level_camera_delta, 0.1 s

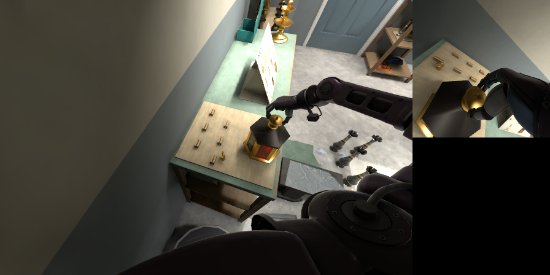R 266 489 414, 1 100 2, -82 0 57, 45, tips 13 8 104, 20 66 105, 6 65 106, -8 36 47, -18 36 43. Base. Head -18 56. Camera 719, 0 83 56, 100 0 0

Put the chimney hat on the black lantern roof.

R500500500500500500485t500504500i500499500m500498500r500500500l500500500 B500500500 E501500
